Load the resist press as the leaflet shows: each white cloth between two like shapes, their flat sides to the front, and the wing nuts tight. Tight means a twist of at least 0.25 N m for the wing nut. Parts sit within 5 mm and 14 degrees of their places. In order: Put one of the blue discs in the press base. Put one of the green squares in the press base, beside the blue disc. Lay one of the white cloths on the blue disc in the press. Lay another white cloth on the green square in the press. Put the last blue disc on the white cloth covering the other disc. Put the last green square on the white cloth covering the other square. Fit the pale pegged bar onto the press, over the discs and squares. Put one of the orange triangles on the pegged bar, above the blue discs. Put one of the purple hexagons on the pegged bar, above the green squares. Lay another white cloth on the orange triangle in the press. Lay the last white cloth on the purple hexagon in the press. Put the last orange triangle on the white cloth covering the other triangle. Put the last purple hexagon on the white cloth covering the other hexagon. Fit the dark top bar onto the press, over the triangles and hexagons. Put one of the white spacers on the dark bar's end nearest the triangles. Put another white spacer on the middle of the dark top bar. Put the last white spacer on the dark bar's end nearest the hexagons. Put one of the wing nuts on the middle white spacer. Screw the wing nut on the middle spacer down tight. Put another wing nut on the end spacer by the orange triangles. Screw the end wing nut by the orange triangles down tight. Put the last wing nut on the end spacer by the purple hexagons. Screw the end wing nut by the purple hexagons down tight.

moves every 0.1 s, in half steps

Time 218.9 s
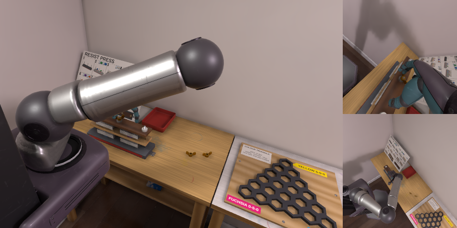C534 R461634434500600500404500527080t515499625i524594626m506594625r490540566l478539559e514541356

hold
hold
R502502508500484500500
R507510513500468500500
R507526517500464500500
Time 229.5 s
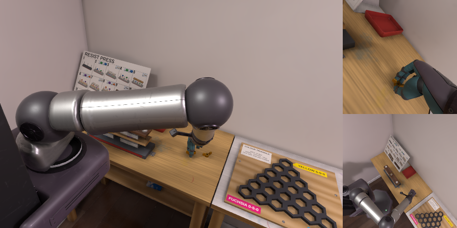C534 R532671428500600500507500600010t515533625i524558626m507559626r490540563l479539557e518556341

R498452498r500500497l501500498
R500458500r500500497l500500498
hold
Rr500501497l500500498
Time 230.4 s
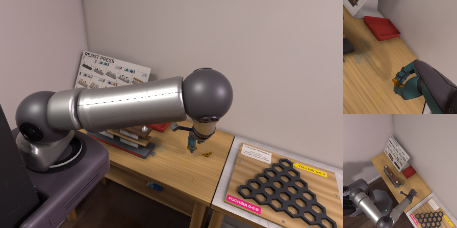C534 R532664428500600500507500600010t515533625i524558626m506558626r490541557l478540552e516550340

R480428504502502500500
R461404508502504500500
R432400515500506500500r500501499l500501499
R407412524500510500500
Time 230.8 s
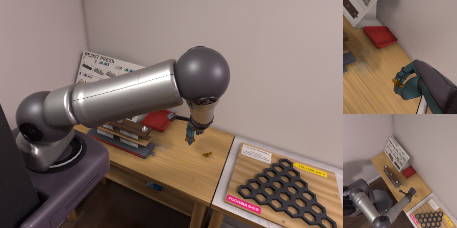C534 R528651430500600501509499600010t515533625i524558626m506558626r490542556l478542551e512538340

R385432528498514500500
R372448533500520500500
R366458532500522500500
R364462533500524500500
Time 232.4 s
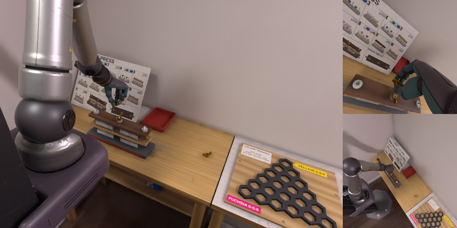C534 R446626452501600502558498582010t515533625i524558626m506558626r490543556l478542551e438497386

R368490526498518502500
R388522522498514502500
R418550516
R451560510
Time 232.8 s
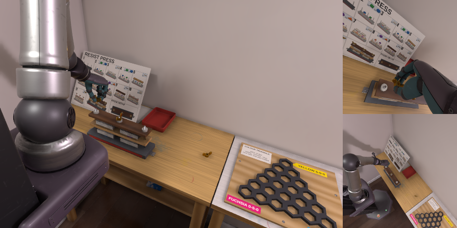C534 R428626456500600501564499577010t515533625i524558626m506558626r490543556l478542551e431500392

R478550502
R494530499
hold
hold
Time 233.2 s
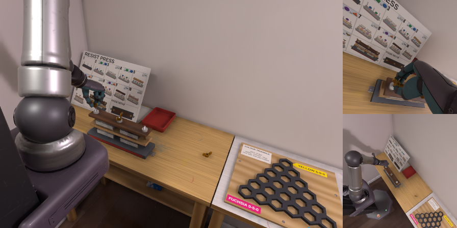C534 R424634457500600501565499576010t515533625i524558626m506558626r490543556l478542551e428504398

hold
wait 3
R503498495
hold
hold
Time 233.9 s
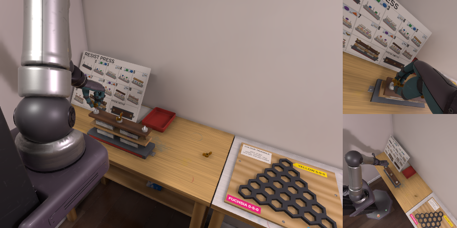C534 R424634457500600501565499576010t515533625i524558626m506558626r490543556l478542551e428504399

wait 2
R502506498
R502514498
R502520498t501511497i498493497
R502518498
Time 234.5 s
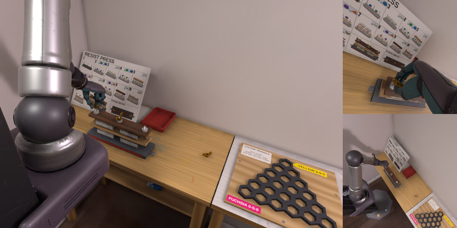C534 R424635457500600501565499576010t515533625i524558626m506558626r490543556l478542551e428505400

R502512498
Rt501510497i499494498m500495498
Rt501508498i499495499m500496498r500500501l501500501
Rl501499501
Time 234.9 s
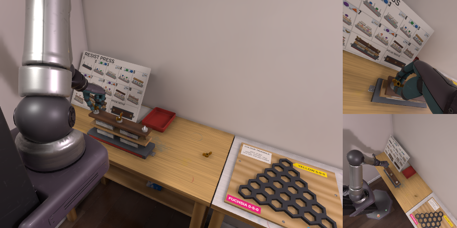C534 R424638457500600501565499576011t515532625i524558626m506558626r490543556l478542551e428506401

Ri499495498
hold
R502502498
R502508498
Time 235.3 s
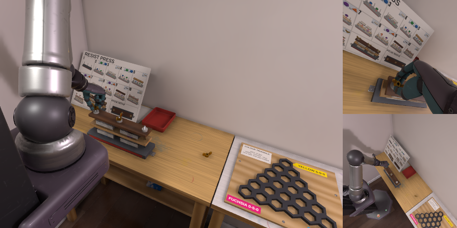C534 R424638457500600501565499576011t515532625i524557626m506558625r490542557l478541552e428506402

R502512498
hold
hold
hold
hold
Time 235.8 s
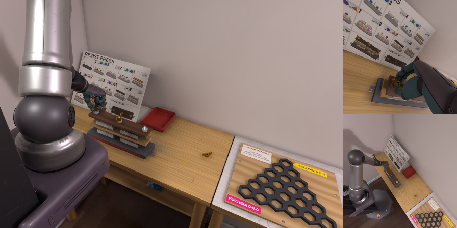C534 R424639457500600501565499576011t515532625i524558626m506558625r490542557l478541552e427507403

Rt500505499i499497499m500498499
R501498496t500499500i500499500m500499500
Rt500498500i500502500m500502500
Rt500496500i500504500m500504500
Rt500491500i500511500m500511500r500499502l500499502
R502498502t500481499i500521499m500521499r500499504l500499504
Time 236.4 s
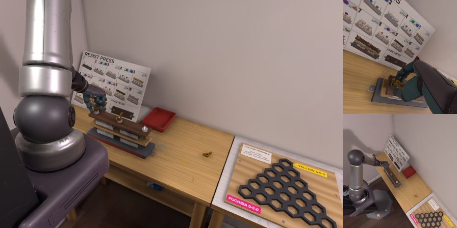C534 R424639457500600501565499576027t515524625i524566626m506567626r490542558l478540553e427507403

R516494519t500472499i500528500m500528500l500499503
R528492539i500524500m500523500r500497504l501498503
R526492550r500498504l501498503
R515494548
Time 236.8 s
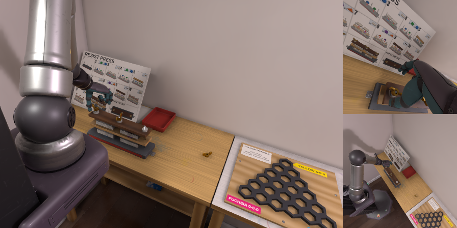C534 R427638463500600500565500576079t515500624i524594626m506593625r490539563l479538557e429508404

R508496543500496500500r500500502
R508498539500492500500m500501500l500501501
R513498534500488500500r500501501
R517498527500488500500r500501501l500501501
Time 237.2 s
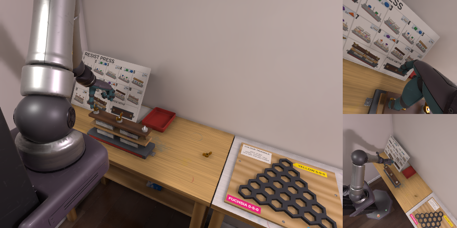C534 R428638468500600500562500579083t514496624i524594626m506594625r490539565l479539558e431509406

R522498520500488500500t502504501r500501501l500500501
R525498513500488500500t501505501
R525498505502488500500t499506501
R526498499502486500500t498507501
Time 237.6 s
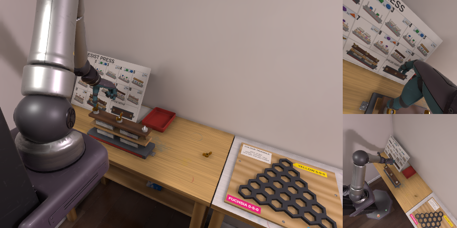C534 R431638472500600500557500582084t518496624i524594626m506594625r490540566l478539559e433510406

R524498489502486500500t497507501
R521498484500486500500t496506501
R516498477500486500500t495504501
R511498473500486500500t494502500
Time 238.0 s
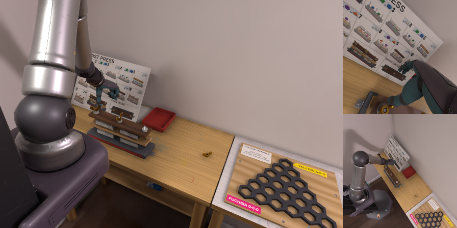C534 R434638470500600500550500587075t518504626i524594626m506594625r490540566l478539559e434509405

R503498471500486500500t494499499
R496500470500486500500t494497499
R488500472500486500500t496495499
R483500475500486500500t497494499
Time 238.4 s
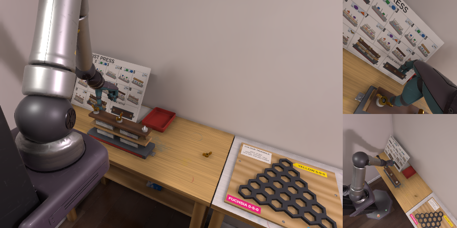C534 R434638466500600500543500590074t513505625i524594626m506594625r490540566l478539559e436507403

R477498478500486500500t498493499
R472498483500486500500t499492499
R469498490500486500500t501492499
R467500496500488500500t502493499
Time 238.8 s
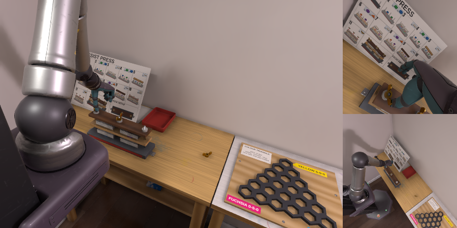C534 R430638464500600500536500593080t510500624i524594626m506594625r490540566l478539559e436507402

R468500502500488500500t504494499
R469500508500488502500
R472498516500488502500t506497500
R478498521500486500500t506499500
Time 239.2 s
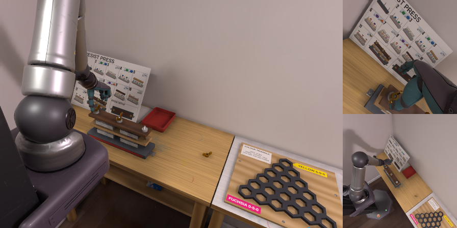C534 R425639466500600500530500596085t512495623i524594626m506594625r490540566l478539559e435507403

R482498524502486500500t507501500
R489498527502488500500t506503501
R497498527502488500500t505503501
R503498526500488500500t504504501
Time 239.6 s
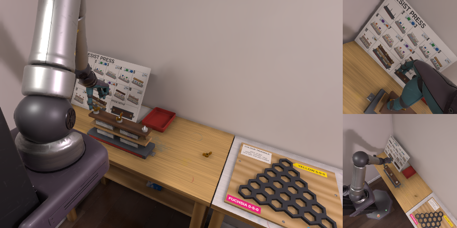C534 R423639470500600500522500598086t517494623i524594626m506594625r490540566l478539559e435508405

R510498522500488500500t502506501
R516498519500488500500t501507501
R521498514500488500500t499508501
R524498508500488500500t498508501
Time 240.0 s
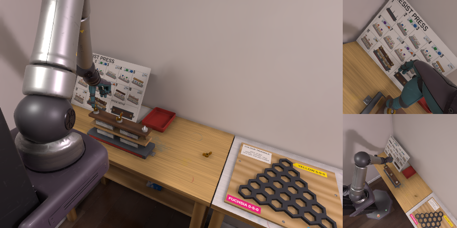C534 R425639473500600500515500599082t520497624i524594626m506594625r490540566l478539559e437509406

R525498501500488500500t496508501
R526498495502486500500
R524500487500486500500t494504500
R521500482500486502500t493502500
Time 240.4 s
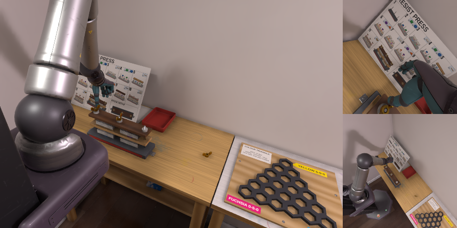C534 R428639473500600500508500600075t519504625i524594626m506594625r490540566l478539559e442509405

R516500477500486500500t493500500
R511498471500486500500t494498500
R504498469500486500500t495496499
R498498468500488502500t496494499
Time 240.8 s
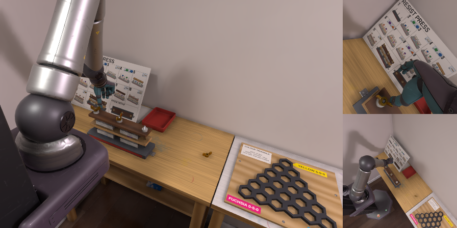C534 R429638470500600500501500600074t513506625i524594626m506594625r490540566l478539559e448509404

R490500469500488502500t497493499
R484500470500486500500t499492499
R477500474500486500500t501492499
R471500479500486500500t502493499
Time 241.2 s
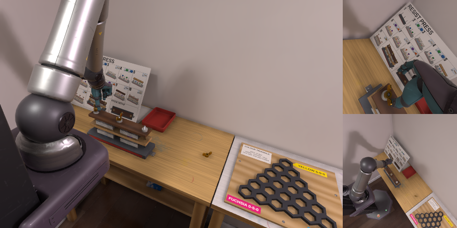C534 R426639466500600500494500600079t511500624i524594626m506594625r490540566l478539559e452509402

R469500486500488500500t503494499
R468500492500488500500t504495500
R467500498500488500500t505496500
R471500506500488500500t506498500
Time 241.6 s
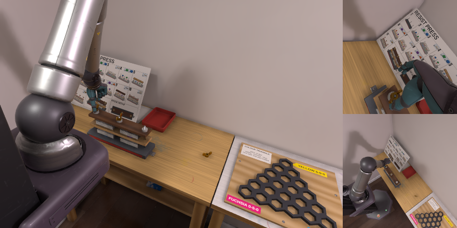C534 R421639465500600500487500599085t511495624i524594626m506594625r490540566l478539559e451509403

R474498511500486500500t507501500
R477498517500486500500t506503501
R482498522500488502500t506504501
R488498525500488502500t505505501
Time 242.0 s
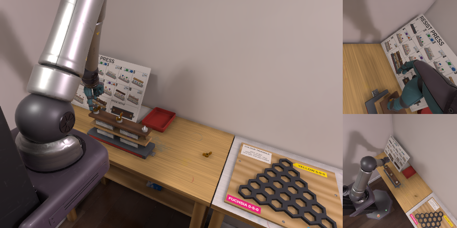C534 R418639468500600500479500598086t516494624i524594626m506594625r490540566l478539559e450510404

R497498525502488500500t503506501
R505498524502488500500t501507501
R510498520502488500500t500508501
R516498517500488500500t498508501
